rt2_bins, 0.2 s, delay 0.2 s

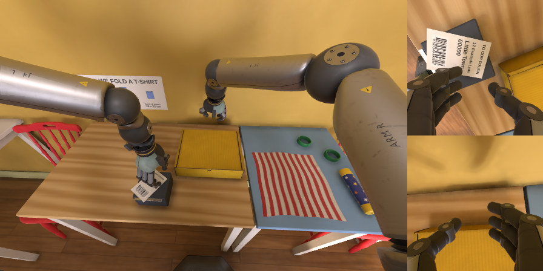R 739 -24 154, 47 0 -88, -1 -100 -1, 40, tips 0 -30 145, 23 27 147, 0 28 146, -23 28 146. L 421 173 134, 4 -3 -100, 88 -47 5, 39, tips 0 29 145, 23 -28 147, 0 -28 147, -23 -28 147. Base. Head 2 46. Camera 136 4 633, 69 2 -72, 3 -100 0

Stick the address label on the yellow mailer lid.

0 128 128 128 128 128 128 172 128 128 128 128 128 128 128 128 128 128 128 128 123 139 123 130 130 119 176 128 128 128 128 128 128 128 128 128 128 128 128 128 128 128 128 128
